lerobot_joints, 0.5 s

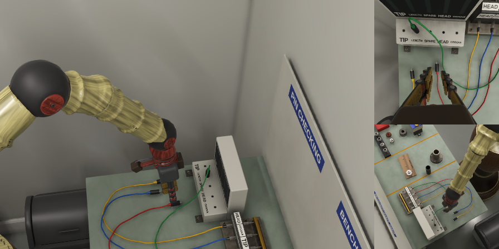R joints -18 26 29 89 -4 29 24, 618 178 68, 10 0 -99, -5 -100 0, 25. Torso joints 297. Camera 355 -683 1400, 22 62 -75, 95 -31 3
{"j1.pos": -17.6, "j2.pos": 26.3, "j3.pos": 29.4, "j4.pos": 89.1, "j5.pos": -3.8, "j6.pos": 29.2, "j7.pos": 23.7, "grip.pos": 19, "t1.pos": 297.3}

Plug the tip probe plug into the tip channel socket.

{"j1.pos": -17.7, "j2.pos": 27.7, "j3.pos": 30.0, "j4.pos": 88.4, "j5.pos": -4.2, "j6.pos": 28.0, "j7.pos": 24.5, "grip.pos": 19, "t1.pos": 297.3}
